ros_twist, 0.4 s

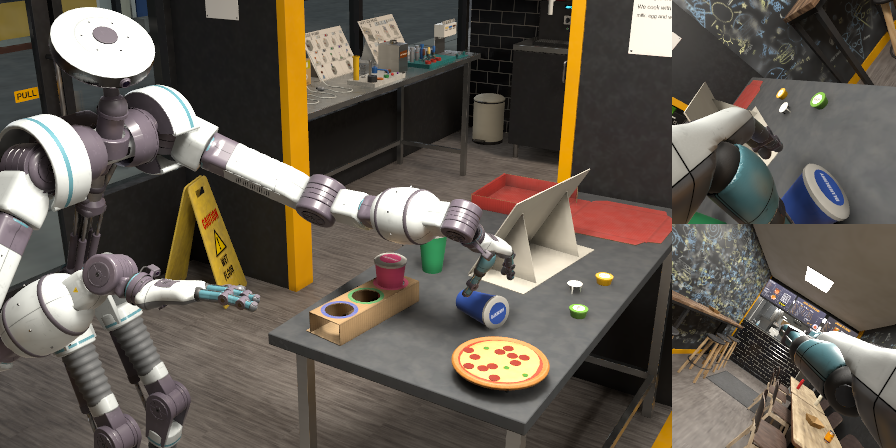R 708 -332 1099, 61 8 -79, 78 11 61, 35, tips 72 128 92, 37 177 119, 6 189 126. L 925 455 952, -19 17 -97, -38 -92 -8, 119, tips 21 14 151, 29 -129 154, 5 -131 154. Base. Camera 1665 -1342 1878, -52 77 -37, 83 55 -2

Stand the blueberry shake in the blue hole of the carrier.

right_twist: {linear: {x: 0.000, y: 0.000, z: 0.000}, angular: {x: 0.00, y: 0.00, z: 0.00}}
right_gripper: {position: 0.035}
right_thumb: {thumb_x: 0.000, thumb_y: 0.000, thumb_z: 0.000}
right_index: {index_x: 0.000, index_y: 0.000, index_z: 0.000}
right_middle: {middle_x: 0.000, middle_y: 0.000, middle_z: 0.000}
left_twist: {linear: {x: 0.019, y: 0.001, z: -0.003}, angular: {x: 0.03, y: 0.05, z: 0.02}}
left_gripper: {position: 0.119}
left_thumb: {thumb_x: 0.000, thumb_y: 0.000, thumb_z: 0.000}
left_index: {index_x: 0.000, index_y: 0.000, index_z: 0.000}
left_middle: {middle_x: 0.000, middle_y: 0.000, middle_z: 0.000}
cmd_vel: {linear: {x: 0.000, y: 0.000}, angular: {z: 0.000}}
